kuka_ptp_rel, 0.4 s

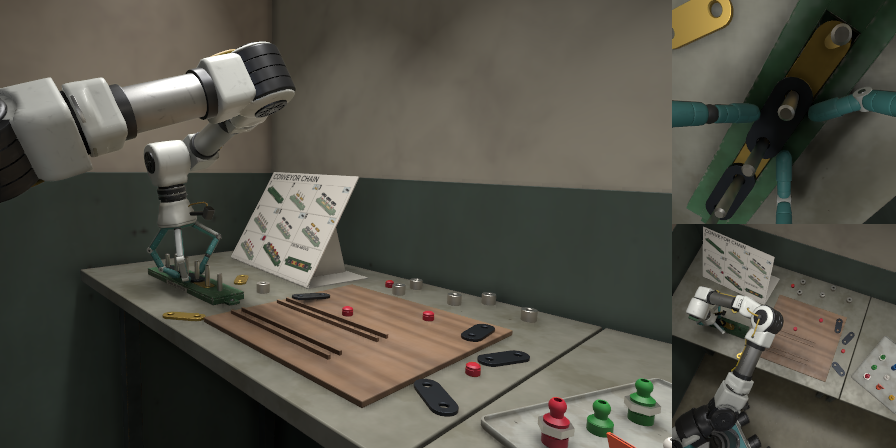R joints -44 124 39 104 -84 69 89, 536 -333 0, 11 -13 -98, -64 75 -17, 47, tips 0 -30 168, 26 15 168, -26 15 167. Torso joints 257. Base. Camera -528 -595 285, 99 -7 -13, -6 -100 2

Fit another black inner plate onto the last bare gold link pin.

PTP_REL {A1 5.18, A2 -2.40, A3 -0.05, A4 0.86, A5 1.91, A6 4.33, A7 -3.46}
GRIP(48.0)
